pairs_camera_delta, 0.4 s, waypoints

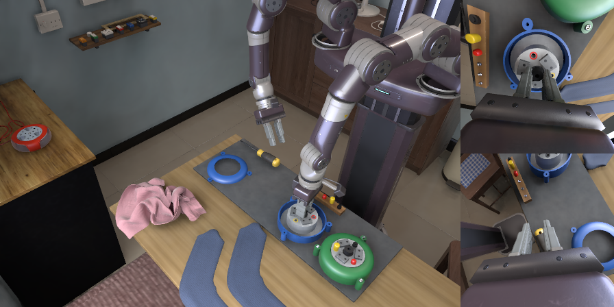R 165 -44 1320, 28 95 12, -89 31 -34, 27. L 226 173 1155, -1 75 66, -63 51 -59, 24. Base. Camera 976, 0 -75 -67

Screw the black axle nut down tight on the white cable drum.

R: position x=+0 y=+0 z=+0 rotation rx=+0.0 ry=+0.0 rz=+0.0 | L: position x=+0 y=+1 z=+1 rotation rx=-1.1 ry=+40.6 rz=+35.8 grip=-6 | base forward=+0 left=+0 turn_left=+0.0
